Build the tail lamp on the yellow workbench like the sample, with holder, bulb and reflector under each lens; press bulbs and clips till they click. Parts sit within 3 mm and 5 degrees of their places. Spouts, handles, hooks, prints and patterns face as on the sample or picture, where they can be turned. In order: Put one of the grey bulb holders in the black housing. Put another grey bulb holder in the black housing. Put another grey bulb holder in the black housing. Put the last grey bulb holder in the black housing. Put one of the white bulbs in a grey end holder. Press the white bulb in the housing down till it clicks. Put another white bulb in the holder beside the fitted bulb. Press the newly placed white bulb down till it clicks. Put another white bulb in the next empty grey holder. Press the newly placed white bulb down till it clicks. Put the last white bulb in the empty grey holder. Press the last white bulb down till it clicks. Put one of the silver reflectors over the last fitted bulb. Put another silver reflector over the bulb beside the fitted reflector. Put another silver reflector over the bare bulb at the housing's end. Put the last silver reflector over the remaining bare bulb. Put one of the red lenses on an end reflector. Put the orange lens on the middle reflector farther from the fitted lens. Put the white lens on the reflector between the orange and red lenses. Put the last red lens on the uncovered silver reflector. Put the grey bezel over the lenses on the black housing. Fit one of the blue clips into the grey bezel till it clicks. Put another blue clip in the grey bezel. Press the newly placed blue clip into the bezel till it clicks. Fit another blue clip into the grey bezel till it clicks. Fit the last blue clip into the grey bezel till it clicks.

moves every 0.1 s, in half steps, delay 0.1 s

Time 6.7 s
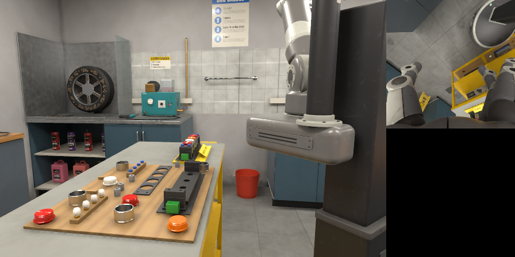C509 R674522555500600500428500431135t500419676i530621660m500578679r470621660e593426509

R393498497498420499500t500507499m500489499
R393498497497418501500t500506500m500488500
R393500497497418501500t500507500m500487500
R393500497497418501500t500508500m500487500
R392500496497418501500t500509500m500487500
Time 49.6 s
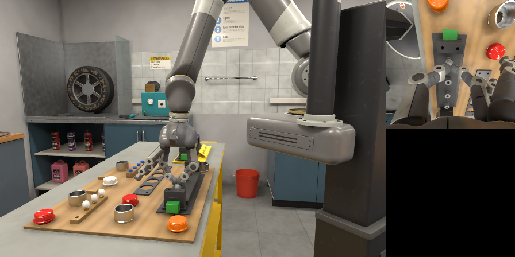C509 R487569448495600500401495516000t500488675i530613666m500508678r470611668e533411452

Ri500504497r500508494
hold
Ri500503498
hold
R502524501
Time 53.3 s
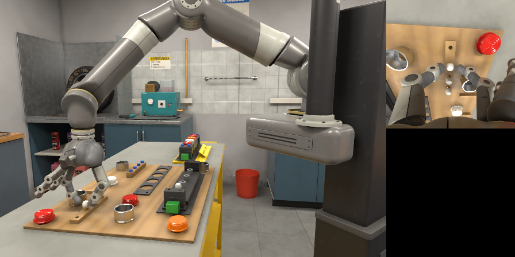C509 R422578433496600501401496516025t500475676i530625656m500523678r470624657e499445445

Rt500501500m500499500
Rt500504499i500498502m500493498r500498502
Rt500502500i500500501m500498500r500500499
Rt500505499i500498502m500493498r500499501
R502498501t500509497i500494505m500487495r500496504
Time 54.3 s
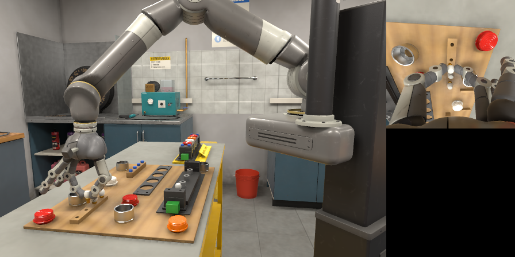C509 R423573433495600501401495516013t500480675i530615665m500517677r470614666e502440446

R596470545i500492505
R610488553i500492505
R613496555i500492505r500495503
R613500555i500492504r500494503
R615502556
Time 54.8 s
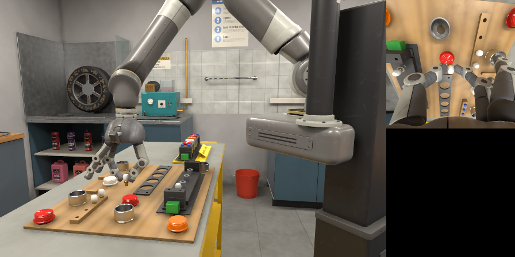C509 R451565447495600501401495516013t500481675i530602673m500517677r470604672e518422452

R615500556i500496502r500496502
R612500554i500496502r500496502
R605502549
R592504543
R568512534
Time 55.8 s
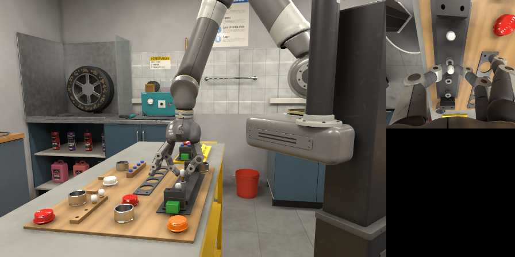C509 R491568466495600501401495516013t500481675i530595677m500517677r470595676e537410462

hold
hold
hold
R502504496503500499500
R503506495506500501500
R500508496
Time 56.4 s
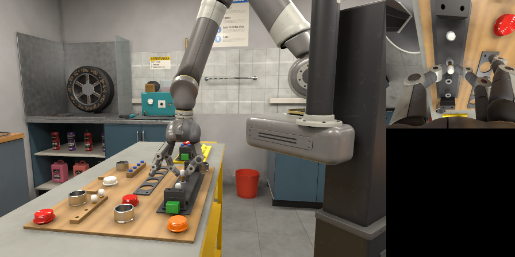C509 R491568466496600501401496516013t500481675i530595677m500517677r470595676e537410461

R501510498
R502512501
R500512500
R500510500
R500508500
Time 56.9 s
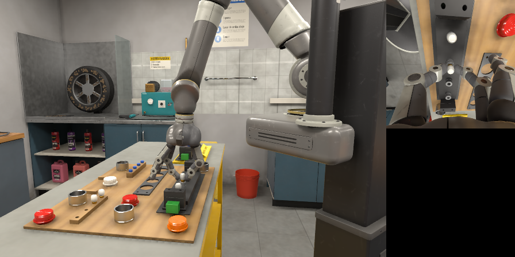C509 R491571465495600503401495516012t500481675i530595677m500517677r470595676e534412459

hold
hold
hold
R502502501t500509497m500486495
R502500501t500503499m500495499
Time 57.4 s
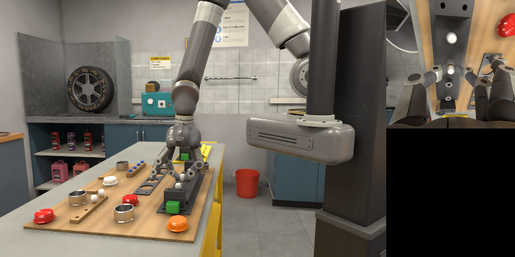C509 R491572465495600503401495516012t500481675i530595677m500517677r470595676e533412458

Rt500499500m500501500
R500500500t500498500m500502500
Rt500497500m500502500
hold
Ri500502499r500502499
R502496501t500499500i500510495m500501500r500510495
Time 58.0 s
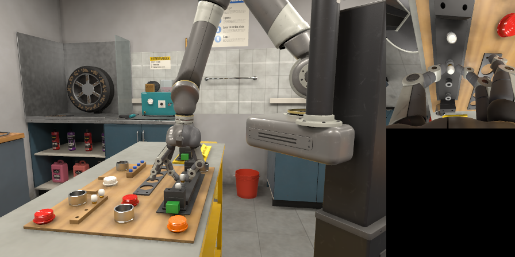C509 R491572465495600503401495516018t500478675i530595677m500520678r470595676e533412459

R500492500t500498500i500517491m500502500r500519489
R500482500i500522486r500520488
R500474500t500503500i500521484m500496500r500521486
R500472500m500496500
R502476501m500496500
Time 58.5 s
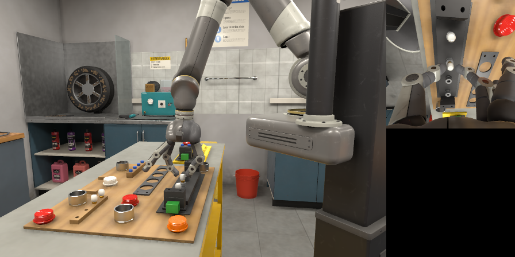C509 R491567465495600503401495516019t500477675i530619661m500520678r470620661e537410458

R500484500t500504500m500496500
R500492500t500504500m500496500
Ri500501500m500496500
R500500500t500504500m500496500
Rt500504500m500496500
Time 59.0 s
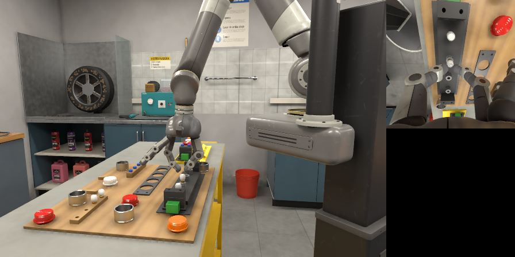C509 R491564465495600503401495516008t500483675i530626656m500514678r470624657e540408458

Rm500496500
Rt500504500m500496500
Rm500496500
R500502500t500504500
R499508502t500504500
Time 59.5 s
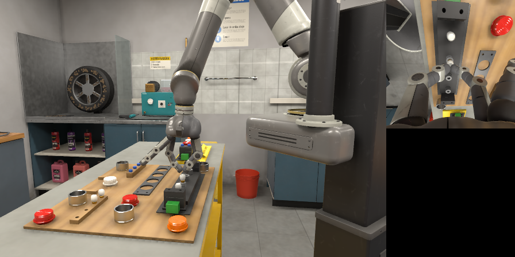C509 R491564465495600503401495516000t500487675i530625657m500509678r470624657e540408458

R498514504t500503499i500499501m500493497r500499500
R499518502t500508496i500493506m500485493r500493506
R500520500t500502499i500491508m500494498r500493506
R503524499t500504499i500492507m500492497r500492506
R502528501t500504499i500497502r500493505
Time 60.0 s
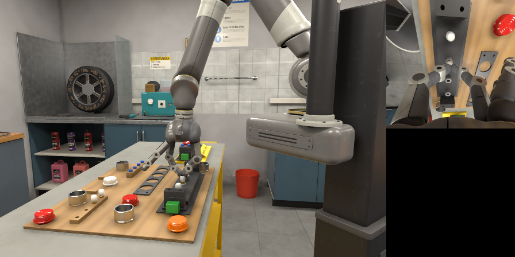C509 R490568466495600503401495516000t500489675i530620661m500508678r470620661e537410458

R502530501i500501499r500497502
R502532501i500504497r500501499
R502534501m500490497r500503498
Rt500504499m500489497
Rt500505499m500488497
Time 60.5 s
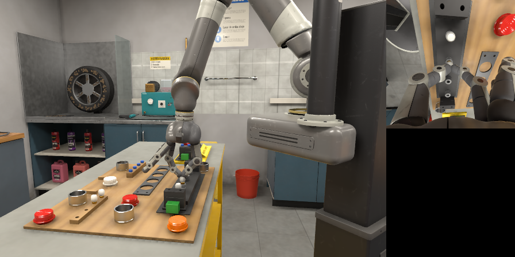C509 R490569466494600504402494516000t500490674i530618663m500509677r470616664e535410458

Rm500487496r500499500
R502530501t500506498m500486495r500499501
R502516501t500507498i500501499m500484495r500499501
R503498499
R501484498t500506498m500487495r500498501
R496474498500498500500t500504499m500491497r500499500
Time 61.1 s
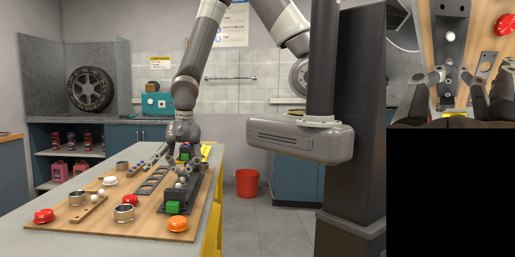C509 R490568466495600503401495516000t500489675i530617663m500507678r470616664e537410458

R471474491500492500500t500500499i500504496m500498498r500502498
R442484482498486499500t500491501i500505496m500509500r500507495
R408496470498480499500t500486500m500516500r500508494
R385500462498474499500t500486501m500516501r500507494
R375500460498472499500t500491500i500505496
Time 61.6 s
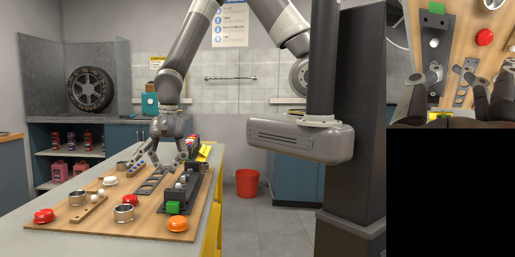C509 R475563460495600502400495503014t500480676i530620661m500517678r470621660e535411458

R374500459499472502500i500504496m500505500
R374502459499472502500i500503497
R375506460497472501500i500503497
R384520461497474501500i500504496
R394534466499476502500
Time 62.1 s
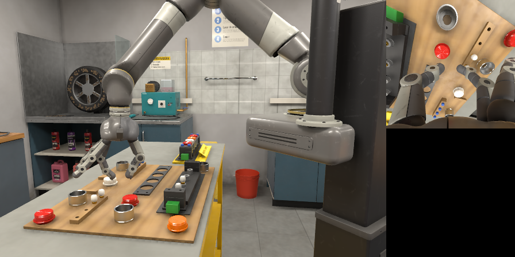C509 R440565449496600499403496477028t500474676i530621660m500525678r470624657e516426459

R420536474499482502500i500505496
R447530482499488502500
R475516493i500503497
R492506498
hold
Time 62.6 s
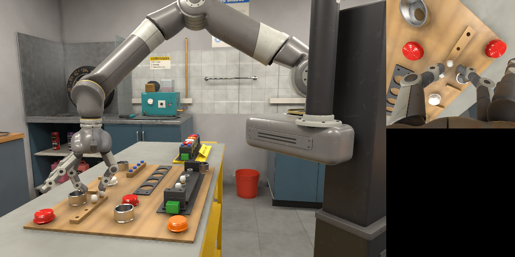C509 R424572444497600498406496465028t500474676i530625657m500525678r470624657e503442458

hold
hold
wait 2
R502510501
R501522503502498501500
R501530503
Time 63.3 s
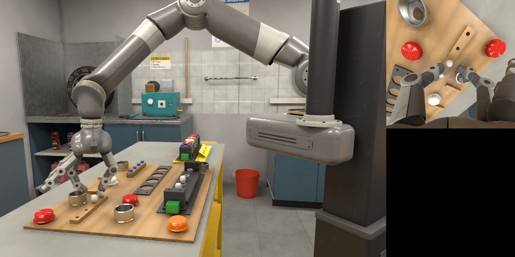C509 R424573444496600498406496465028t500474676i530625656m500525678r470624657e503442458

R500528500t500504500m500496500
R500522500m500495500
R500514500t500504500
R502508501t500504500m500496500
Rt500503499i500498502m500495498r500499501
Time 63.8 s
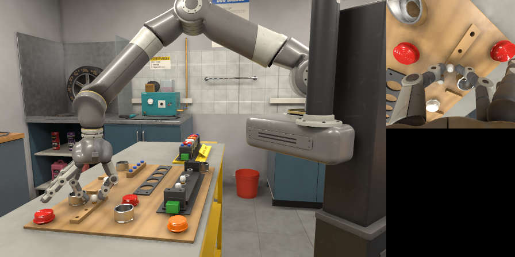C509 R424579444496600499407496464021t500476676i530625656m500521678r470624657e500446458

Rt500502500i500500501m500498500r500501500
Rt500504499i500498502m500494498r500499501
R500496500t500508497i500495504m500487495r500494505
R500482500t500512495i500491507m500480492r500493506
R504464502i500491507r500492506
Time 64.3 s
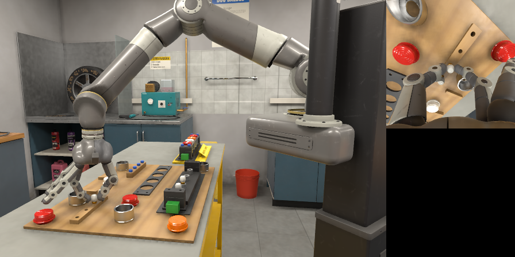C509 R424579444496600499407496464015t500479675i530622660m500517677r470622659e500446458

R517444510500504500500t500512496i500494504r500492506e529460514
R536434521500510500500i500497502r500492506
R570448539500516500500r500492505
R598472555500520500500i500502499r500492505
R610490562498524499500r500492505
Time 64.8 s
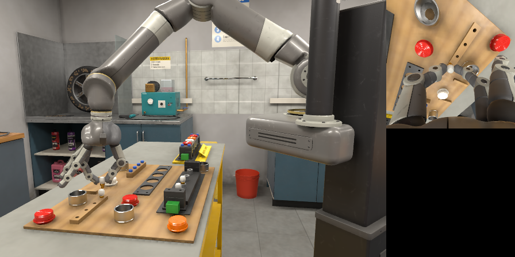C509 R432566449495600499405495471013t500480675i530606672m500517677r470611668e510433461

R614498564498524499500r500492505
R614500564499524497500i500501499r500492505
R612500563501524498500r500493504
R613500566501524498500
R612500563499524497500i500497502
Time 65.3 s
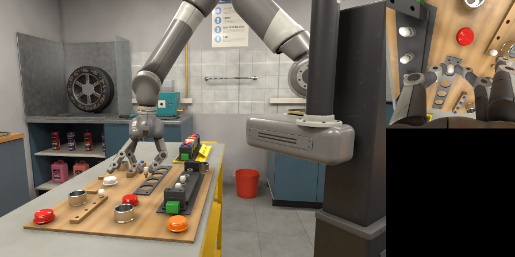C509 R464565466494600500400494493013t500480675i530608670m500517677r470599675e528418466

R605502560499522497500i500496503
R594504555501520498500
R570510539501516498500i500499500r500499500
R545518526501510498500i500503498
R523514513
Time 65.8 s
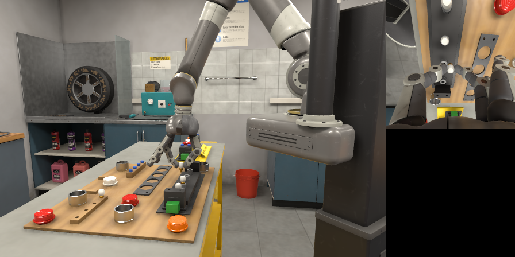C509 R489565481495600501401495512013t500480675i530605672m500517677r470597676e541411470

R507506503500502500500r500498500
hold
R500500500
hold
hold
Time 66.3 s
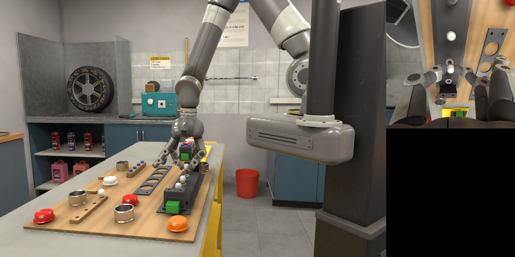C509 R493568483495600501401495516013t500480675i530606672m500517677r470594676e542411471

hold
R500504500
R501508498
R503510499
R503510499
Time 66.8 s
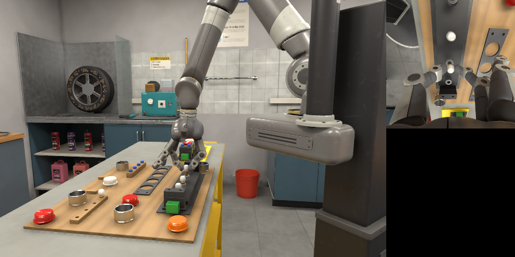C509 R493569483495600501401495516013t500480675i530606672m500517677r470594676e541412471

R502510501
R500512500
R500510500
R500506500
R500504500
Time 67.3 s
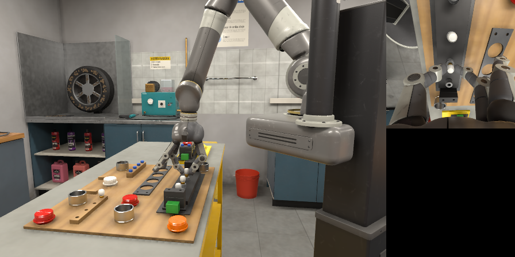C509 R494572483495600501401495516013t500480675i530606672m500517677r470594676e538413472

hold
R500500500
hold
Rt500509497i500501499m500486495
R500498500t500503499i500501500m500495499
Rt500499500m500501500
R500498500t500498500i500502499m500502500
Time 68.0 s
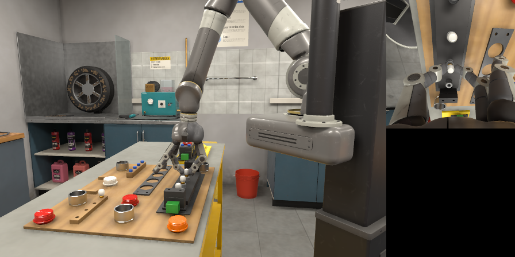C509 R494572483495600501401495516014t500480675i530604673m500517678r470594676e538414472

Rt500497500m500502499
Ri500499501
Ri500502499m500501500r500504498
Ri500506496m500502500r500512495
R500498500t500499500i500512491m500502501r500520489
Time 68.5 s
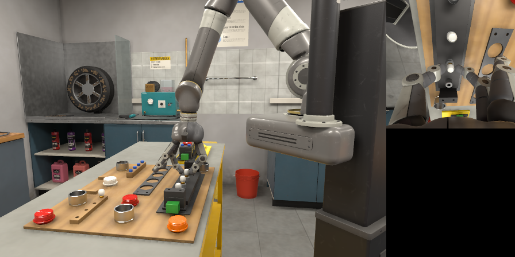C509 R493572483495600501401495516019t500477675i530606671m500520677r470594676e538413472

R500496500i500509494
R500486500t500499500r500516489
R500476500t500503500i500511491m500497500r500514489
R500472500t500504500m500495500r500510492
R503478499
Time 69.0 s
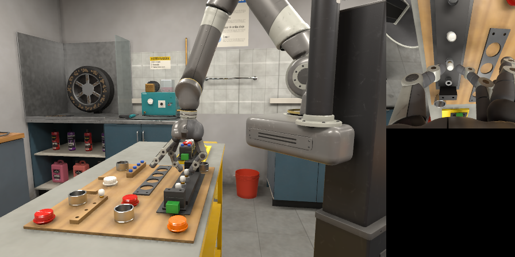C509 R493569483495600501401495516022t500476675i530617663m500521678r470619661e541412471

R500486500t500504500m500495500
R500494500t500504500m500495500
Rt500504500m500495500
Rt500504500m500495500
Rt500504500m500495500
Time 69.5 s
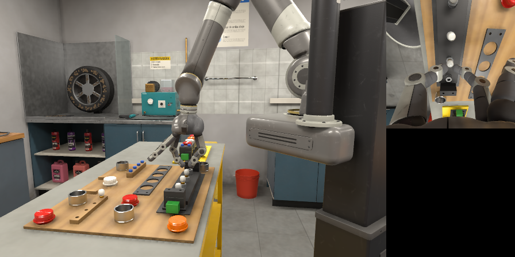C509 R494565483495600501401495516008t500482675i530623658m500514678r470624657e543410470

Rt500504500m500495500
Rt500504501m500495500
Rt500504501m500497500
Rt500504500
R497506501t500505498i500501499m500491497r500499501
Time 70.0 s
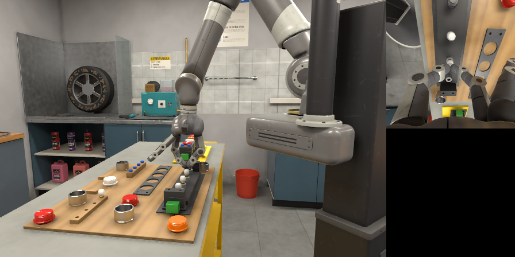C509 R494565483495600501401495516000t500487676i530623658m500508678r470624657e543410470

R497512501t500503498i500497502m500493497r500493506
R497516501i500495504
R498518499t500503499i500496503r500492506
R500520500t500505498m500491496r500494504
R502526501t500505498i500504497r500498502
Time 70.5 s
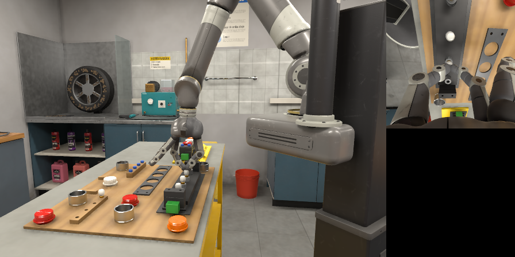C509 R493568483495600501401495516000t500488676i530615665m500507678r470618663e541411471

R502530501i500506495r500501499
R503534499r500502498
R503534499499500497500i500504496
hold
hold
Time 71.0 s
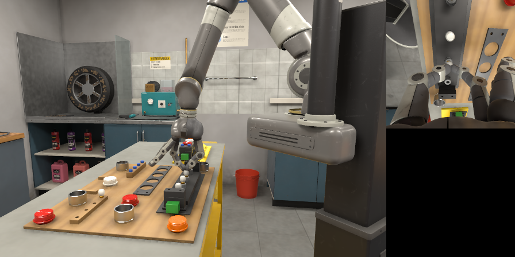C509 R493569483494600502401494516000t500489674i530616665m500508677r470616663e540412471

R502516501
R502500501
R503486499
R499476497t500505499i500505496m500491497r500501500
R482476492500504500500t500500499m500498498r500503498
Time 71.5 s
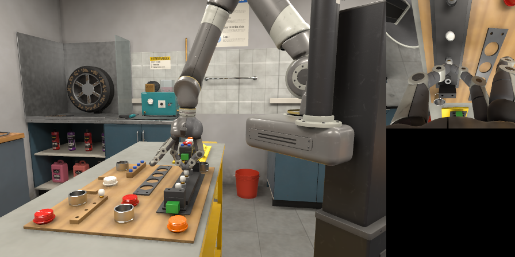C509 R493567483495600501401495516000t500488675i530615665m500507678r470617663e542411471

R457482482500506500500t500492500i500505496m500509500r500505496
R428492471500510500500t500486500i500505496m500517500r500506495
R404498460500514500500t500487501i500505496
R391500454498516499500i500505496
R389500455500516500500i500505495
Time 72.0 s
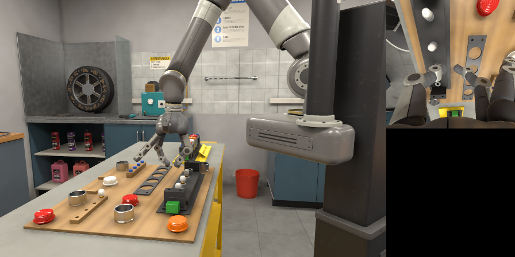C509 R481563478495600501403495522014t500480676i530619662m500517678r470623659e536413466

R389500455500516500500t500498500m500502500
R390502453499516502500i500504496
R391506454499516502500i500503497
R392512456499516502500i500503497
R400524458501514503500
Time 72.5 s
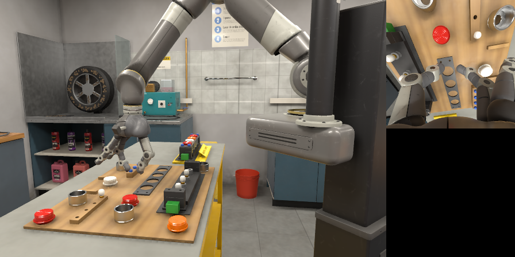C509 R447564464497600501408497539027t500474676i530620661m500524678r470624657e518424460

R415534465502512501500i500503497
R438532476501508503500i500503497
R461526484499506502500i500503497
R481514493i500503497
hold
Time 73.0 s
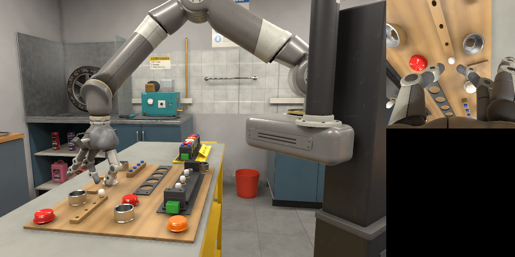C509 R426571455498600502413497548028t500474676i530617663m500524678r470624657e504439454

hold
R502500501
Ri500506495
hold
hold
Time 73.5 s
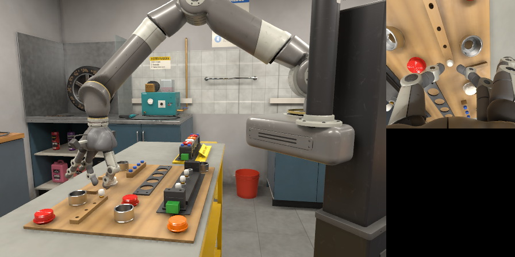C509 R425572455497600502413497549028t500473676i530616665m500524678r470624657e503440454

Ri500505496
Ri500505496
Ri500505496
R500502500i500504496
R502510501501500503500
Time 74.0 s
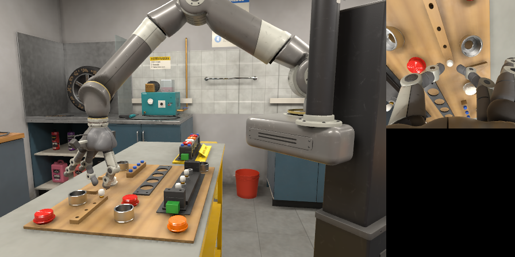C509 R425572455497600502413497549028t500473676i530622660m500524678r470624657e503439454

R502520501
R502526501
R499528502t500505500m500496500
R499522502m500495500
R500514500t500505500m500495500
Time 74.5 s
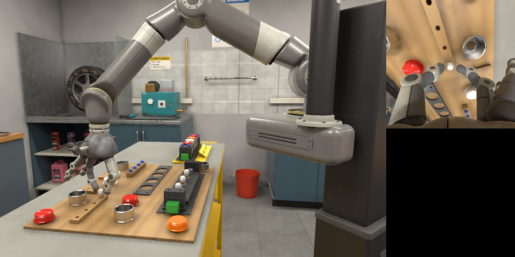C509 R425578455496600502413496549026t500474676i530624657m500524678r470624657e502442454

Rt500501500m500499500
R500502500t500505499i500498502m500493498r500498502
Rt500509497i500494505m500486495r500493506
Rt500514495i500493506m500480492
R500498500i500492506r500492506
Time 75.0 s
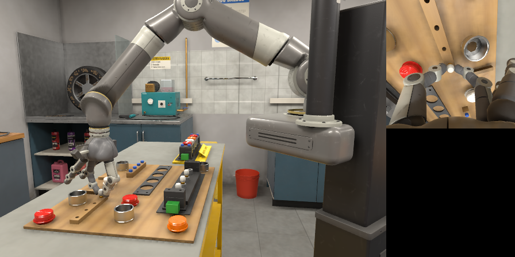C509 R425580455496600502413495549016t500479676i530624658m500518678r470623658e501443454

R500486500t500514495i500492506m500482493r500492506
R504470502t500513495i500492506r500492506
R512448508i500492505r500492505
R527434517500498500500i500492505m500481492r500492505
R556444535500492500500i500492505r500492505
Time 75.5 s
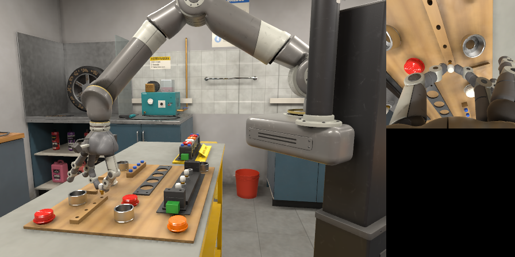C509 R426573456496600502413495548013t500481675i530611668m500517677r470610668e504439454

R582466551500488500500i500492505r500492505
R596486560500486500500i500492505
R601496563499486497500
R602500565499486497500
R601502567501486498500
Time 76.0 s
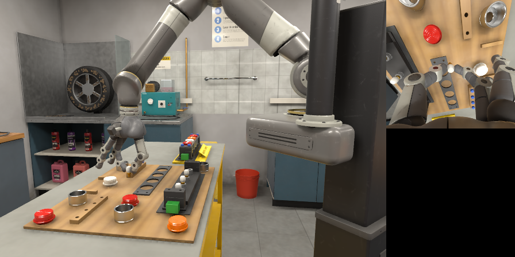C509 R445565468494600502408494540013t500481675i530600674m500517677r470600674e519423462

R602502565501486498500
R600500564501486498500
R600500564499486497500
R599500562498486499500
R592502558500488500500
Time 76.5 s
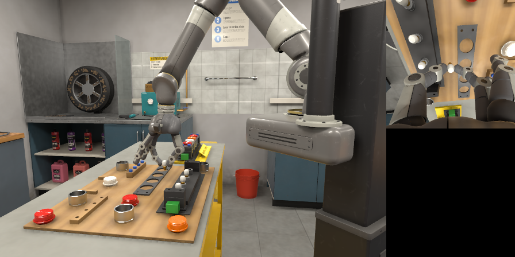C509 R477565488495600501403495525013t500481675i530598676m500517677r470600675e535415472

R580504551501490498500
R556512535501492498500
R535518525501494498500
R518514513
hold
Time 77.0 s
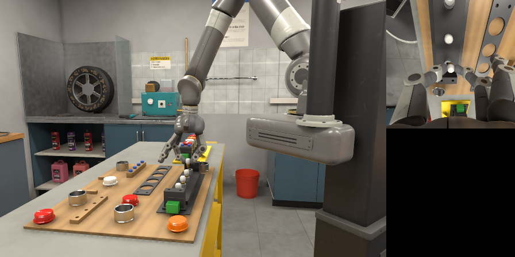C509 R495567500495600501401495516013t500481675i530598676m500517677r470599675e545413479

hold
R500500500
hold
hold
hold
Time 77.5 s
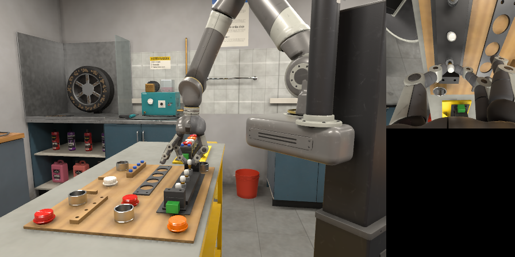C509 R496568500495600501401495516013t500481675i530598676m500517677r470599675e545413480

R501502498
R503506499499500502500
R502510501
R502510501
R500510500
R500512500
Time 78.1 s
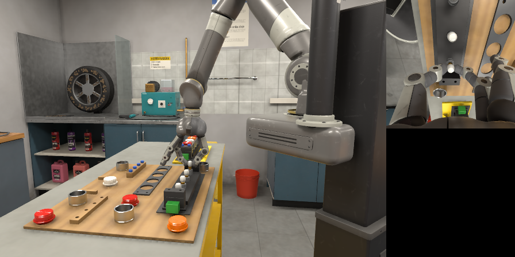C509 R497570500495600500401495516013t500481675i530598676m500517677r470599675e544414481

R500510500
R500506500
hold
hold
Rt500510497m500486495
